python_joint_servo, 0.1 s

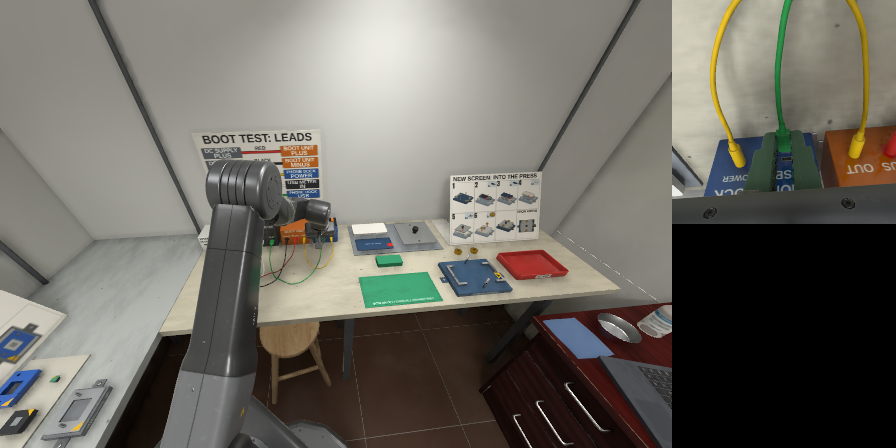R joints 65 55 65 9 38 -19, 314 -650 46, 25 -32 -91, 79 61 1, 12. Torso joints 460. Base. Camera -123 -77 666, 43 -68 -60, -85 -53 0
arm.servo_j([1.137, 0.953, 1.127, 0.158, 0.657, -0.332])
arm.gripper.move(0.012)
torso.move(0.460)
base.move(0.000, 0.000, 0.000)

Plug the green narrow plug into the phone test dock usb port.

arm.servo_j([1.133, 0.957, 1.118, 0.141, 0.662, -0.318])
arm.gripper.move(0.000)
